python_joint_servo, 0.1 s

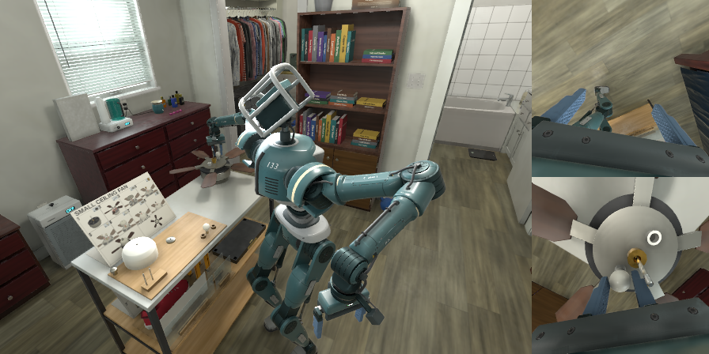R joints 74 119 -97 62 -73 76 -139, 51 -773 166, -1 0 -100, 98 -18 -1, 37. L joints 46 128 -63 120 109 -69 75, 210 528 231, 1 -1 -100, 99 -16 1, 110. Torso joints 433. Base. Camera 559 822 906, -41 -77 -49, -87 49 -4
right.servo_j([1.286, 2.073, -1.687, 1.075, -1.279, 1.323, -2.434])
right.gripper.move(0.037)
left.servo_j([0.802, 2.240, -1.098, 2.089, 1.901, -1.205, 1.308])
left.gripper.move(0.110)
torso.move(0.433)
base.move(0.000, 0.000, 0.000)

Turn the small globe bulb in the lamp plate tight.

right.servo_j([1.238, 2.074, -1.686, 1.080, -1.236, 1.294, -2.040])
right.gripper.move(0.029)
